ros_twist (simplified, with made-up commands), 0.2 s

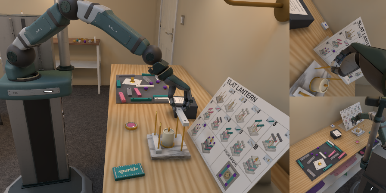R 417 620 154, 27 -3 -96, 18 98 2, 17, tips 14 29 124, 20 60 126, 4 61 125. Base. Camera 1165 249 545, -88 26 -39, 27 96 5

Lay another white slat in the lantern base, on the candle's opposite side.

twist: {linear: {x: 0.000, y: 0.002, z: -0.053}, angular: {x: 0.00, y: 0.00, z: 0.00}}
gripper: {position: 0.002}
thumb: {thumb_x: -0.001, thumb_y: -0.030, thumb_z: 0.015}
index: {index_x: 0.001, index_y: 0.022, index_z: 0.013}
middle: {middle_x: -0.001, middle_y: 0.012, middle_z: 0.007}
cmd_vel: {linear: {x: 0.000, y: 0.000}, angular: {z: 0.00}}
